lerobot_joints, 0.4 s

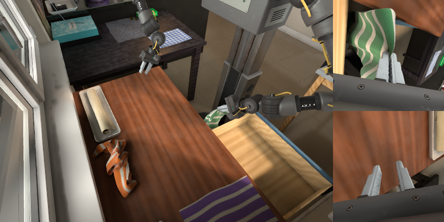R joints 71 39 -131 114 -18 -61 49, 444 -261 911, 53 0 -85, 85 -4 53, 30. L joints -12 51 -46 114 -28 -16 92, 212 182 865, 14 -67 -73, -4 -74 68, 3. Torso joints 939. Camera 783 602 1606, -32 -57 -76, -86 51 -1
{"right_j1.pos": 70.7, "right_j2.pos": 39.0, "right_j3.pos": -131.3, "right_j4.pos": 114.3, "right_j5.pos": -17.6, "right_j6.pos": -61.1, "right_j7.pos": 48.9, "right_grip.pos": 27, "left_j1.pos": -11.6, "left_j2.pos": 51.2, "left_j3.pos": -46.3, "left_j4.pos": 114.0, "left_j5.pos": -28.4, "left_j6.pos": -15.8, "left_j7.pos": 92.4, "left_grip.pos": 3, "t1.pos": 939.5}

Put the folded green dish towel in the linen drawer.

{"right_j1.pos": 70.6, "right_j2.pos": 39.0, "right_j3.pos": -131.3, "right_j4.pos": 114.3, "right_j5.pos": -17.6, "right_j6.pos": -61.1, "right_j7.pos": 48.9, "right_grip.pos": 27, "left_j1.pos": -12.0, "left_j2.pos": 51.2, "left_j3.pos": -45.9, "left_j4.pos": 105.1, "left_j5.pos": -27.0, "left_j6.pos": -8.1, "left_j7.pos": 87.7, "left_grip.pos": 0, "t1.pos": 939.5}
